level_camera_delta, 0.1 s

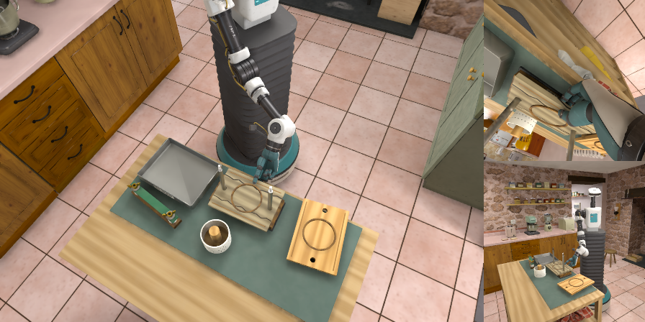R -5 1109 592, -45 9 -89, 4 100 8, 6, tips 14 42 124, 22 63 125, 4 62 125, -10 41 63, -21 39 57. Base. Camera 1167, -4 85 53, 100 5 0

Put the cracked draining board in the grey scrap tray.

R499497499486500508494t507539475i498478491m502478488r500500497l501500498 B500500500
